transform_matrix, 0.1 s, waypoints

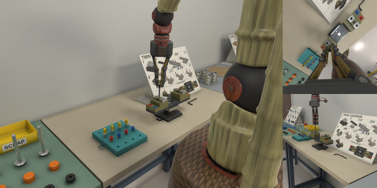R 440 -267 192, 1 0 -100, -81 -59 0, 8. Camera -35 507 504, 55 -74 -38, -80 -60 1
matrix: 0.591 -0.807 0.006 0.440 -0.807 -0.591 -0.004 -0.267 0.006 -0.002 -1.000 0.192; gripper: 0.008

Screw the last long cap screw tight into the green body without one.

matrix: 0.589 -0.808 0.003 0.439 -0.808 -0.589 0.000 -0.267 0.002 -0.002 -1.000 0.187; gripper: 0.000
